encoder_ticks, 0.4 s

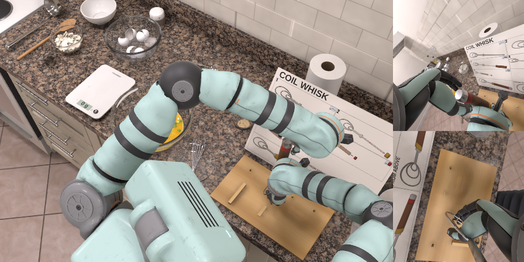R joints 93 30 -105 95 100 -54 -135, 457 18 71, 44 63 -64, -38 -52 -77, 24, tips 15 25 104, 18 64 107, 5 59 108. L joints 135 21 -110 84 146 -110 165, 451 -3 333, 1 3 -100, -56 -83 -3, 42, tips 12 -12 105, 18 -67 106, 3 -67 105. Torso joints 370. Base. Camera -136 -192 1197, 45 37 -81, 61 -79 -2
3104,2388,848,3126,3184,1438,515,24,15,25,104,18,64,107,5,59,108,3579,2285,795,2999,3706,795,3928,42,12,-12,105,18,-67,106,3,-67,105,370,0,0,2048

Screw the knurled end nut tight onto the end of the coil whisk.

3105,2390,848,3129,3180,1440,518,9,15,28,104,18,60,106,5,54,106,3580,2286,795,3001,3706,795,3928,20,12,-25,105,18,-53,106,3,-54,105,370,0,0,2048
